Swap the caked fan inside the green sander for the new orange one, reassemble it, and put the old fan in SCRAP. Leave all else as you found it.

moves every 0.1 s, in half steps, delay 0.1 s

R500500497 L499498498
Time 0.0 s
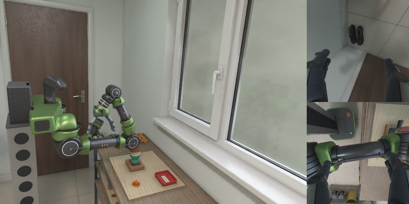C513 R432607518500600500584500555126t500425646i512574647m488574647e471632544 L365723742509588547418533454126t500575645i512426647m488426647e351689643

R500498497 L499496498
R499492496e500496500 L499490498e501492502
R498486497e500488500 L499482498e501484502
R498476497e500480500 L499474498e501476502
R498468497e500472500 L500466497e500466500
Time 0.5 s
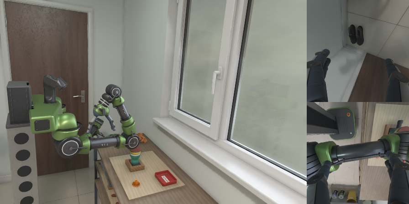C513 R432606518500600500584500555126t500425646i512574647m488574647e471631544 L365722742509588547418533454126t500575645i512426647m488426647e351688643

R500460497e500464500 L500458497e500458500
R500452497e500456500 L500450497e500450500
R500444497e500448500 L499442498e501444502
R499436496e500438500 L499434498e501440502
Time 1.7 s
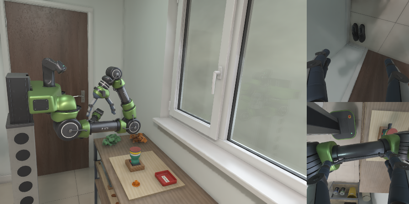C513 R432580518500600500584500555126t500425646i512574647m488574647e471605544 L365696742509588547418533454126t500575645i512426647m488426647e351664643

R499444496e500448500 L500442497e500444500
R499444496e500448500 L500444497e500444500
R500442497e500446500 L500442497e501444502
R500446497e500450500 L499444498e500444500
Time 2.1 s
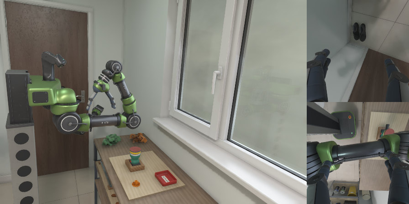C513 R432572518500600500584500555126t500425646i512574647m488574647e471597544 L365688742509588547418533454126t500575645i512426647m488426647e351655643

R500444497e500448500 L499440498e501444502
R499448496e500452500 L499444498e500444500
R498448497e500450500 L499444496e500444500
R498444497e500446500 L499442496e500442500
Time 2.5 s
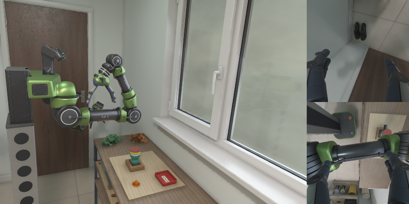C513 R432562518500600500584500555126t500425646i512574647m488574647e471588544 L365678742509588547418533454126t500575645i512426647m488426647e351647643

R498442497e500446500 L500440497e501442502
R499442496e500446500 L499440498e501442502
R499444496e500448500 L499442498e501442502
R499444496e500448500 L499442498e501442502
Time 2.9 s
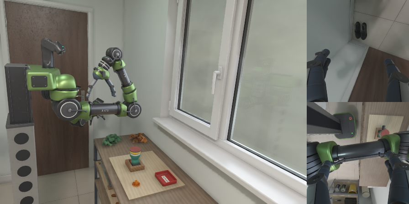C513 R432555518500600500584500555126t500425646i512574647m488574647e471579544 L365670742509588547418533454126t500575645i512426647m488426647e351638643

R499446496e500450500 L500444497e501442502
R499444496e500446500 L500440497e501442502
R499444496e500448500 L500442497e501442502
R500444497e500448500 L499442496e501442502
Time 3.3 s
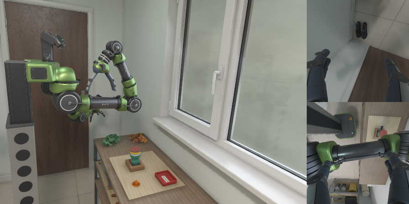C513 R432546518500600500584500555126t500425646i512574647m488574647e471570544 L365662742509588547418533454126t500575645i512426647m488426647e351629643

R500444497e500448500 L498442497e501442502
R500442497e500446500 L498440497e501442502
R499444496e500448500 L499442498e501442502
R499444496e500448500 L500442497e501442502
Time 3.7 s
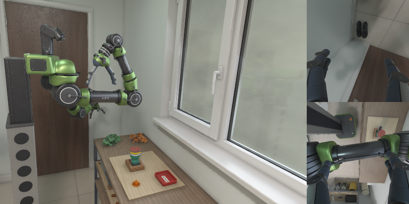C513 R432537518500600500584500555126t500425646i512574647m488574647e471562544 L365653742509588547418533454126t500575645i512426647m488426647e351620643

R499446496e500448500 L500442497e501442502
R499444496e500446500 L500440497e501442502
R498444497e500448500 L500442497e501442502
R498444497e500448500 L499442498e501442502
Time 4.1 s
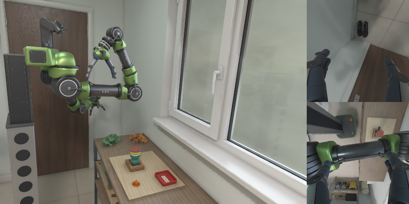C513 R432527518500600500584500555126t500425646i512574647m488574647e471553544 L365643742509588547418533454126t500575645i512426647m488426647e351612643

R498442497e500446500 L498442497e501442502
R499444496e500448500 L498440497e501442502
R499444496e500446500 L499440496e501442502
R499444496e500448500 L500442497e501442502
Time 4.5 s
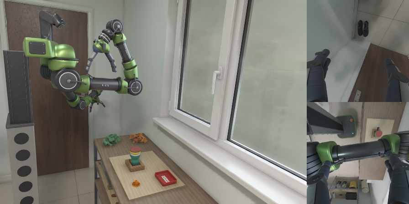C513 R432519518500600500584500555126t500425646i512574647m488574647e471544544 L365635742509588547418533454126t500575645i512426647m488426647e351603643

R499448496e499452498 L500446497e503442500
R499452496e499458498 L500450497e502442499
R499460496e499466498 L499458496e502450499
R499470496e499474498 L499468496e502462499
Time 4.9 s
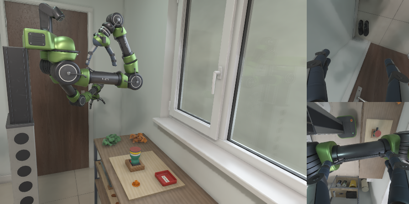C513 R432510518500600500584500555126t500425646i512574647m488574647e471536544 L365626742509588547418533454126t500575645i512426647m488426647e351594643

R499480496 L498478497e501474502
R499488496 L499484498
L499490498
hold
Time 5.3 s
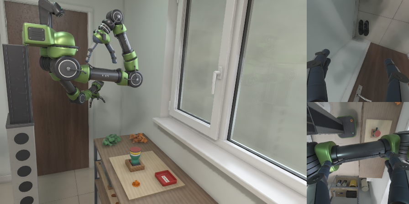C513 R432507518500600500584500555126t500425646i512574647m488574647e470532544 L365623742509588547418533454126t500575645i512426647m488426647e351589643

hold
R499496496
R499488496e500492500 L500488497e501490502
R499474496e500478500 L500472497e501474502
R499456496e500460500 L500454497e502458503
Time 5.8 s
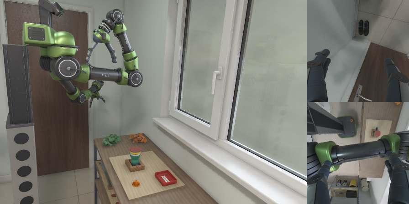C513 R432506518500600500584500555126t500425646i512574647m488574647e471531544 L365623742509588547418533454126t500575645i512426647m488426647e351589643

R499440496e501442502 L499436496e502446503
R499436496e500438500 L499432496e502442503
R499436496e500440500 L499432496e502440503
R499442496e500446500 L498440497e501440502
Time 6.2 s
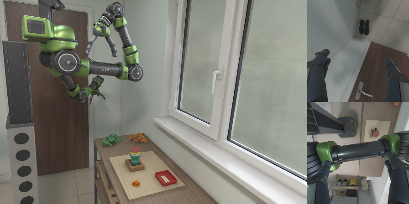C513 R432498518500600500584500555126t500425646i512574647m488574647e471523544 L365613742509588547418533454126t500575645i512426647m488426647e351582643

R499442496e500446500 L499440498e501440502
R499444496e500448500 L499442498e501442502
R498446497e500450500 L500444497e501444502
R498454497e497460500 L499452496e502446499
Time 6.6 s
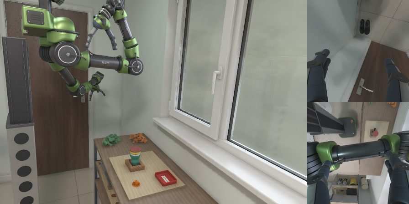C513 R432488518500600500584500555126t500425646i512574647m488574647e471514544 L365604742509588547418533454126t500575645i512426647m488426647e351573643

Le502458499
hold
hold
hold
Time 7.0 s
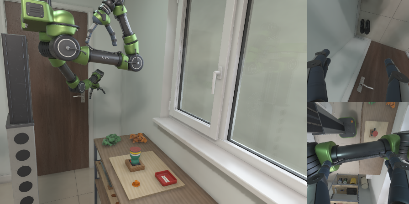C513 R432484518500600500584500555126t500425646i512574647m488574647e470509544 L365600742509588547418533454126t500575645i512426647m488426647e351566643

hold
hold
hold
R503500488492494503500t500503500i500497500m500497500 L510502487501506502500t500497500i500504500m500504500
R509506478482486506500t500511500i500489500m500489500 L524510479502514503500t500488500i500512500m500512500
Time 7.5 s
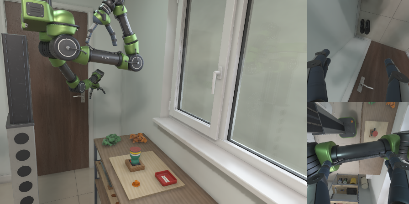C513 R432484518500600500584500555126t500425646i512574647m488574647e470509544 L365600742509588547418533454126t500575645i512426647m488426647e351566643

R520512470468476511500t500512500i500488500m500488500 L542522466502524506500t500488500i500512500m500512500
R529518465458466514500t500511499i500489499m500489499 L556528455500532507500t500489500i500511500m500511500
R544528462448458514500t500510499i500490499m500490499 L570536439500540510500t500490500i500510500m500510500
R557538462442450514500t500511500i500489500m500489500 L580538427501546512500t500491501i500506501m500506501
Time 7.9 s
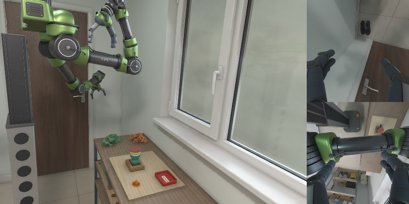C513 R434485515496599486577512562107t500437646i512561647m488561647e468515546 L370603738512588546413531463107t500563646i512439647m488439647e352569639

R571550464438444514500t500505501i500496501m500496501 L586540415500552513500t500498500i500502500m500502500
R579560468437440513500t500518501i500487501m500487501 L590538407500554513500t500496500i500503500m500503500
R585570473437436513500t500502500i500498500m500498500 L590536401498554514500t500483500i500514500m500514500
R590580479438434512500t500515499i500488500m500488500 L590534397498554514500t500498500i500501500m500501500
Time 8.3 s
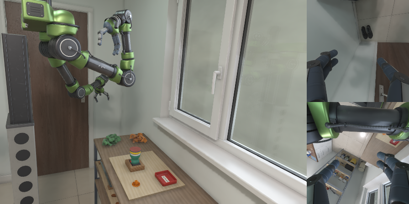C513 R443491509495591458559536572090t500446646i512553647m488553647e457536548 L382609728517589543405526484095t500556646i512444647m488444647e355575628

R595588486441434512500t500495499i500502499m500502499 L588530395497554515500t500486499i500511500m500511500
R597594492443436511500 L587530393495554514500t500509499i500494499m500494499
R598600496446436511500 L586528392495554514500t500507499
R597606499447436513500i500503500m500503500 L585526390497554512500
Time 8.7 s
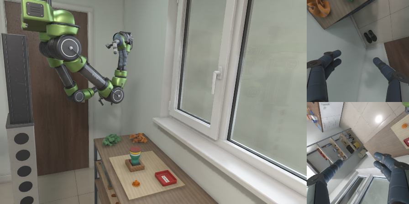C513 R459505506511569429526567569078t500452646i512547647m488547647e441560540 L398615710522591535403517515076t500545646i512453647m488453647e356580617

R597612502450434513500 L585524387498554514500
R595618503451436515500 L584522386498554514500
R594624501452436516500 L581520385498554514500
R594628501452436516500 L580520387495554514500
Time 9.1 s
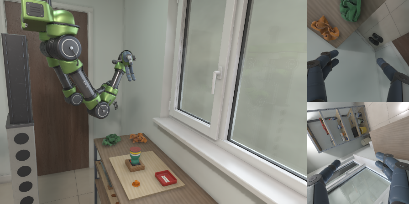C513 R476521506534548419499586551084t500449645i512550647m488550647e423579522 L412619693524593527410510543092t500555645i512446646m488446646e357583608

R591632501453436518500 L578522385497554512500
R590634499456436518500 L577520383497556512500
R587636499457436520500 L576520382497556512500
R586636500459436522500 L574520383497556512500
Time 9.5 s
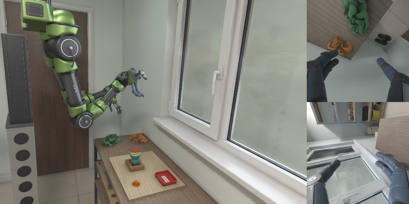C513 R489538507554533423480594527084t500449645i512550647m488550647e406588502 L423622677523595519424506564092t500555645i512446646m488446646e357585601

R581636501461434522500 L572520383498556511500
R576638505464432525500 L572518383498556511500
R567640509466432528500 L570518381498556511500
R561640514467430530500 L569518379498556511500
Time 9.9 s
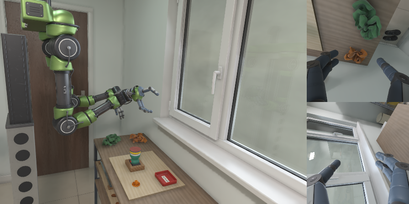C513 R505562507577524441464593492084t500449645i512550647m488550647e391589488 L436626656521597511450501586092t500555645i512446646m488446646e358585595

R552638516468430534500 L566516379498556511500
R545632516471432535500 L562514383500552510500
R530606513477446530500 L549512405500542507500
R516574508484460522500 L535508433501530504500
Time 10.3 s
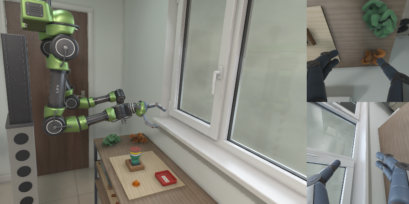C513 R514581510589529464458584465084t500449645i512550647m488550647e381588483 L446629640517598505474499597092t500555645i512446646m488446646e360585591

R508548504488474517500 L522504456500520503500
R505536504491480514500 L515502466498516501500
R504532502492482513500 L513502470498514501500
R504530502493484510500 L513502470498514501500
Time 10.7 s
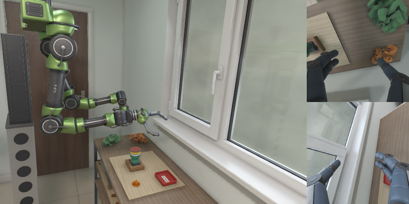C513 R517594512590539481458574447084t500449645i512550647m488550647e378588484 L452630628514599503492498600092t500555645i512446646m488446646e362585589

R505524504493484508500 L513502470500512503500
R505522504493484508500 L513502470500512503500
R505540504489476518500 L520504454500520503500
R506570501481462532500 L533506427501532504500
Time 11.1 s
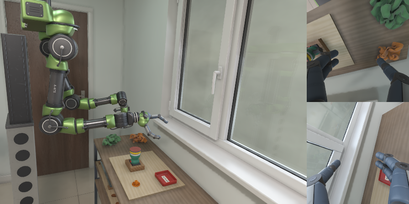C513 R519598513590542488459569441084t500449645i512550647m488550647e378588486 L455631624513599502499499600092t500555645i512446646m488446646e363585588

R502598499472450546500 L546510399500544507500
R497610492468444554500 L553510382502552509500
R487610490468442560500 L557510374502554509500
R479604486467440563500 L555510370502556509500
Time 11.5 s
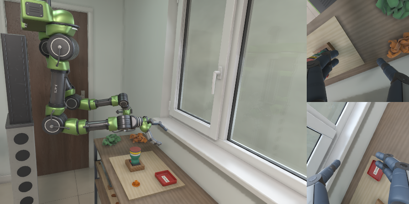C513 R520611514581558501463553424084t500449645i512550647m488550647e382589489 L461632610510600500519498598092t500555645i512446646m488446646e366584586

R469594483467440565500 L552508370500556507500
R463584481467438565500 L549508370500556507500
R456570478466440568500 L546506369502556506500
R452558476468440567500 L545506370502554506500
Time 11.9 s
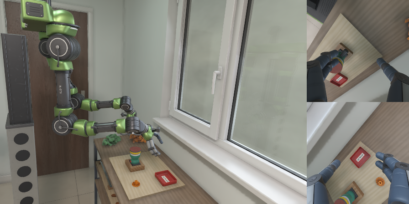C513 R516628512555583511477527407084t500449645i512550647m488550647e394590490 L470634590505600499548499588092t500555645i512446646m488446646e373581580

R451544475468444564500 L541504378501550504500
R453532475472450559500 L534502389501546504500
R457520477478458550500 L524500406501540502500
R464512482482466542500 L517498424501532502500
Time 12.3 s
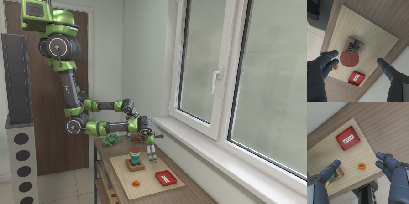C513 R509636509525597508499509400084t500449645i512550647m488550647e410588490 L476635573501600499568500573092t500555645i512446646m488446646e379578574

R472506486487476530500 L512498446500522500500
R482502493492486519500
R490500497
hold
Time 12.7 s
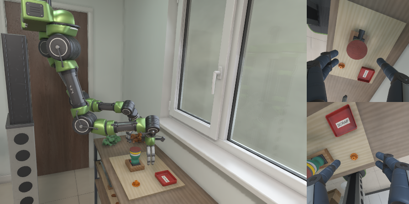C513 R503639505502600500516500401084t500449645i512550647m488550647e418586490 L480635560500600500580500560092t500555645i512446646m488446646e382576571

hold
L497498500
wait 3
R496496501 L494498502
R494496502
hold
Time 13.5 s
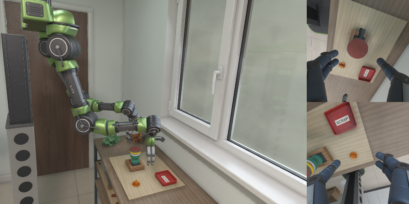C513 R503639505500600500517500401084t500449645i512550647m488550647e419586490 L480635560500600500580500559092t500555645i512446646m488446646e382576571

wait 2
L497498500
hold
L496498501
R495498506500498500500 L492498506 B501499498
R491498517 L485498514 B502496495
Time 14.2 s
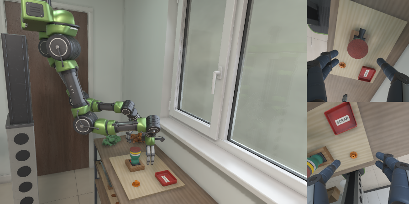C513 R503639505500600500517500401084t500449645i512550647m488550647e419586490 L480635560500600500580500559092t500555645i512446646m488446646e381576571

R486498528500496500500 L478498524500498500500 B504494492
R481500537500494500500 L473498533500496500500 B505492490
R477500545500494500500 L464498542500494500500 B506490487
R472498556502492499500 L458500550500492500500 B507488485
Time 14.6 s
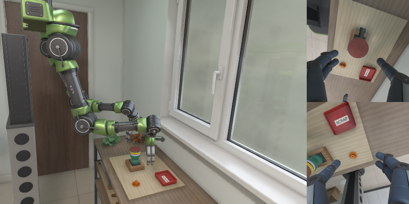C513 R503639504500600500517500401084t500449645i512550647m488550647e420587488 L480635559500600499581500558092t500555645i512446646m488446646e382577570

R469498561502492499500 L453498554500490500500 B508487484
R468498564502490499500 L451498558500490500500 B507487484
R467498563500492500500 L452498556500492500500 B507488484
R468498560500492500500 L453498554500492500500 B506490485
